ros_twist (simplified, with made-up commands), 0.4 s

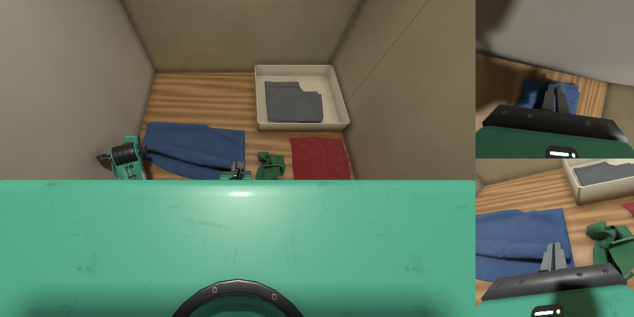R 378 8 82, 81 1 -59, 1 -100 0, 4. L 473 433 63, 56 34 -76, 80 0 59, 4. Base. Head 0 66. Camera 112 1 748, 41 0 -91, 0 -100 0

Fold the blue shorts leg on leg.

right_twist: {linear: {x: -0.024, y: 0.000, z: -0.022}, angular: {x: 0.00, y: 0.00, z: 0.00}}
right_gripper: {position: 0.000}
left_twist: {linear: {x: -0.014, y: 0.001, z: -0.011}, angular: {x: 0.00, y: -0.03, z: 0.00}}
left_gripper: {position: 0.006}
cmd_vel: {linear: {x: 0.000, y: 0.000}, angular: {z: 0.000}}
head: {pan: 0.00, tilt: 0.00}
